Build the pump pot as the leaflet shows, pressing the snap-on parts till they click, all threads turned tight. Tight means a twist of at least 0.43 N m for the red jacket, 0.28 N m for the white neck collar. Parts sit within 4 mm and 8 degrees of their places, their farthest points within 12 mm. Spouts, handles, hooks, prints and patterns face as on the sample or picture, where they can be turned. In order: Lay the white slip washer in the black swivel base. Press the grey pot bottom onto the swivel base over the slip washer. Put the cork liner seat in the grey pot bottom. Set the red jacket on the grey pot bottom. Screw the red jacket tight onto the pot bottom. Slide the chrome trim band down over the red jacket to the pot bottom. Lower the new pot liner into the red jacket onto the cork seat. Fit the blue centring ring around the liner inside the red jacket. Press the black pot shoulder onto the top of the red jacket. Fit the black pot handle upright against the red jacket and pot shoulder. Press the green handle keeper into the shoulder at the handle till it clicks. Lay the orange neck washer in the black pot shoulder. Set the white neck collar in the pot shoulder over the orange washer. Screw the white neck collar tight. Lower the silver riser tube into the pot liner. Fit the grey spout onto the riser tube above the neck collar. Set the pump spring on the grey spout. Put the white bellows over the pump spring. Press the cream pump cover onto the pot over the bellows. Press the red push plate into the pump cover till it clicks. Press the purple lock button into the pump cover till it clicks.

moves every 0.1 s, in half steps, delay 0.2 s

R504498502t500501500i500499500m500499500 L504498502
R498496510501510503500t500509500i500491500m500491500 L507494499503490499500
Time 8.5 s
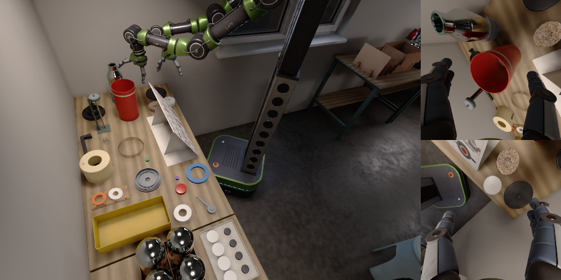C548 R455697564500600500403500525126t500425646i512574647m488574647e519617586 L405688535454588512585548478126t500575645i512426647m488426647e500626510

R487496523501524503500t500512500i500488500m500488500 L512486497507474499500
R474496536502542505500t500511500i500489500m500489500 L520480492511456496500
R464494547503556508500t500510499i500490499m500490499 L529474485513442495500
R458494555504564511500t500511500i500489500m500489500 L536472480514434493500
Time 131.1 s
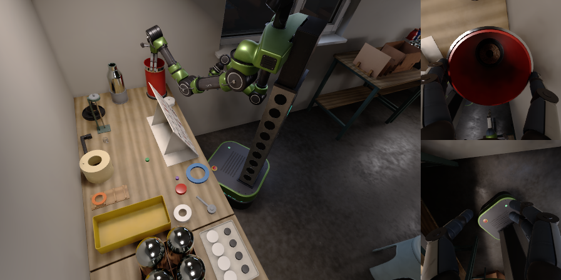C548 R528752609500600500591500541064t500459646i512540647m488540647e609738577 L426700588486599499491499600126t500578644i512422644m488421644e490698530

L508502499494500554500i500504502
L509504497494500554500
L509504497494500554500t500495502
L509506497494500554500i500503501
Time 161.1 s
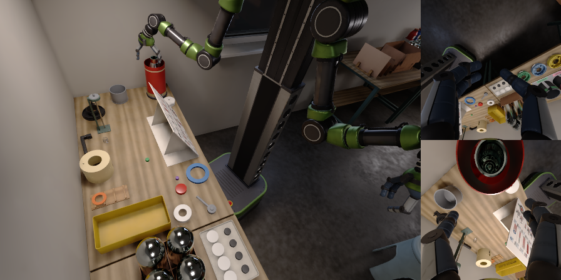C548 R423682565503600500600497495124t500428645i512570647m488569647e511647525 L657648332500600500474500403032t500525645i512476646m488476646e620644404

R478504358497468496500t500499499
R480506357496468499500
R484506357496468499500
R486506356496470499500
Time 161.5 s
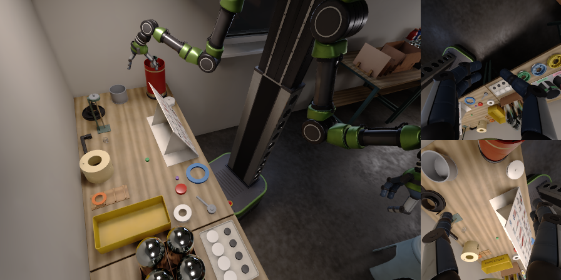C548 R418683542505600500599495513126t500421643i512578645m488578645e513648521 L657648332500600500474500403032t500525645i512476646m488476646e620644404

R488508356498470498500
R492510355498470500500
R498514356498468500500
R504518357496468503500
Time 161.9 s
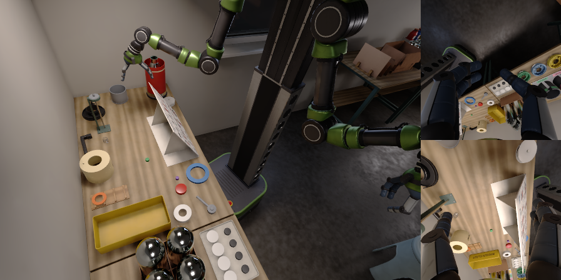C548 R416685518506600500595494530126t500421643i512578645m488578645e513648517 L657648332500600500474500403032t500525645i512476646m488476646e620644404

R515524360496468503500
R526532364496468503500
R538538368496468503500
R549542372496468501500
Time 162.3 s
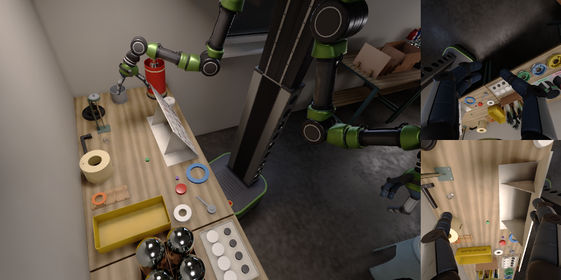C548 R417688494506600500588495547126t500421643i512578645m488578645e513648513 L657648332500600500474500403032t500525645i512476646m488476646e620644404

R562544376496466501500
R569544381496466501500
R574542384496466501500
R576540386498466500500
